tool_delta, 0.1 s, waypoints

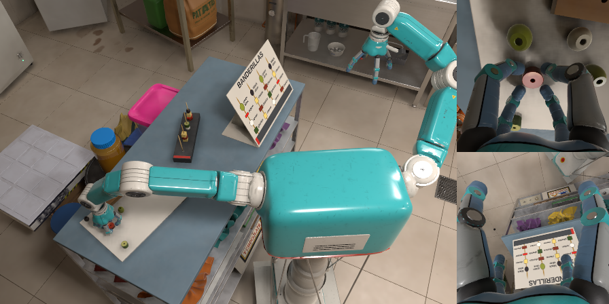R 457 877 1063, 0 100 0, -100 0 -3, 126, tips 0 -73 123, 72 0 123, 0 72 123, -72 0 123. L -524 1288 684, 0 100 1, -24 -1 97, 32, tips 0 22 123, 23 0 124, 0 -23 123, -23 0 124. Base. Camera 1313, -4 78 62, 100 5 0

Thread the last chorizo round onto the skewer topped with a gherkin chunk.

R499500500500500500500 L500500504500500500478t500492500i491500500m500508500r506500500 B500500500
